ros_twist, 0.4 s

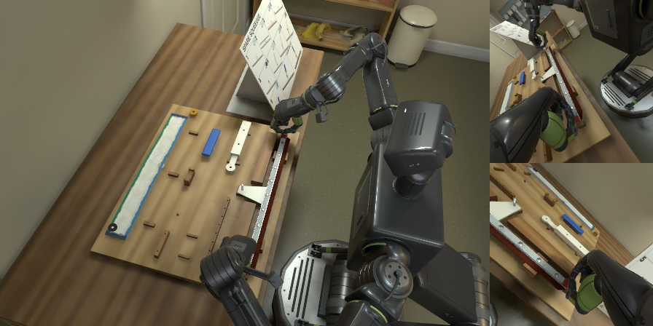R 356 -197 50, 0 1 -100, 99 14 0, 0, tips 16 41 106, 19 50 107, 7 45 63, -10 43 56, -22 42 51. L 356 260 50, -4 6 -100, 2 100 6, 0, tips 17 -41 106, 19 -50 107, 7 -44 64, -10 -41 57, -22 -41 52. Base. Camera 289 621 945, 13 -59 -79, -96 -27 4

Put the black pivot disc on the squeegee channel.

right_twist: {linear: {x: 0.000, y: 0.000, z: 0.000}, angular: {x: 0.00, y: 0.00, z: 0.00}}
right_gripper: {position: 0.000}
right_thumb: {thumb_x: -0.001, thumb_y: -0.002, thumb_z: 0.003}
right_index: {index_x: -0.001, index_y: 0.003, index_z: 0.002}
right_middle: {middle_x: 0.000, middle_y: 0.001, middle_z: -0.002}
right_ring: {ring_x: 0.000, ring_y: 0.001, ring_z: -0.002}
right_little: {little_x: -0.001, little_y: 0.002, little_z: -0.004}
left_twist: {linear: {x: 0.001, y: 0.000, z: 0.024}, angular: {x: 0.00, y: 0.00, z: 0.00}}
left_gripper: {position: 0.000}
left_thumb: {thumb_x: -0.002, thumb_y: 0.018, thumb_z: 0.009}
left_index: {index_x: -0.005, index_y: -0.021, index_z: 0.008}
left_middle: {middle_x: 0.000, middle_y: -0.003, middle_z: 0.001}
left_ring: {ring_x: 0.001, ring_y: -0.001, ring_z: 0.000}
left_little: {little_x: -0.001, little_y: -0.002, little_z: 0.000}
cmd_vel: {linear: {x: 0.000, y: 0.000}, angular: {z: 0.000}}
